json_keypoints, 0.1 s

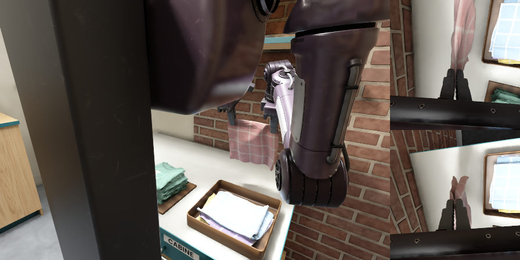R 486 -71 312, 35 1 -94, -94 -1 -35, 3. L 485 85 312, 34 -10 -93, -94 0 -34, 3. Base. Camera -230 -212 530, 79 53 -32, 56 -83 1
{"right": {"points": [444.6, -72.0, 424.5, 497.3, -71.2, 316.1, 475.5, -71.4, 308.0]}, "left": {"points": [444.2, 97.6, 424.3, 474.5, 85.4, 308.2, 496.2, 85.5, 316.2]}, "base": [0.0, 0.0, 0.000]}

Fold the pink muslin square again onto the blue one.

{"right": {"points": [447.4, -74.2, 422.6, 499.9, -73.4, 314.1, 477.9, -73.5, 306.0]}, "left": {"points": [447.0, 95.4, 423.3, 476.8, 83.4, 307.1, 498.9, 83.4, 315.2]}, "base": [-3.7, -7.8, -0.013]}
